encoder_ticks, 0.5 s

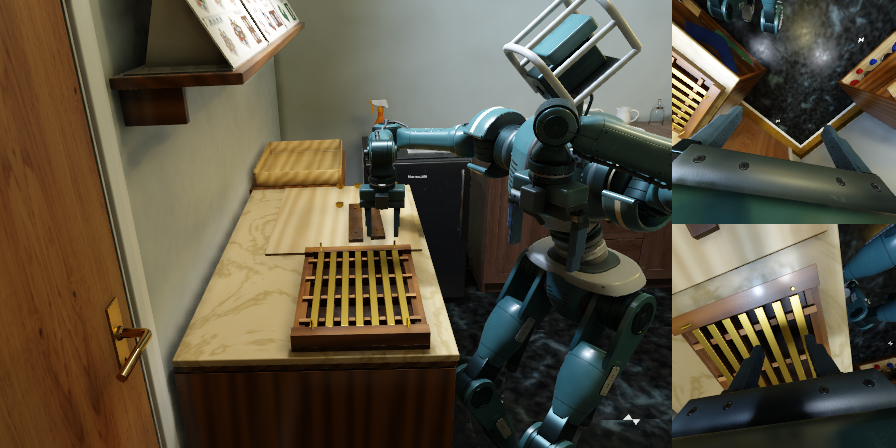R joints 79 65 -73 124 89 -98 4, 372 -258 123, 1 0 -100, -82 58 0, 57. L joints 122 57 -94 102 -68 108 -132, 410 281 300, -1 0 -100, 0 100 0, 110. Torso joints 377. Base. Camera 1077 848 708, -42 -82 -39, -88 48 -4
2946,2782,1213,3456,3066,935,2089,57,3431,2698,977,3211,1277,3280,546,110,377,0,0,2048

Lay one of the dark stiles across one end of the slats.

2901,3068,1242,3515,3101,988,1844,57,3431,2698,977,3211,1277,3280,546,110,377,0,0,2048
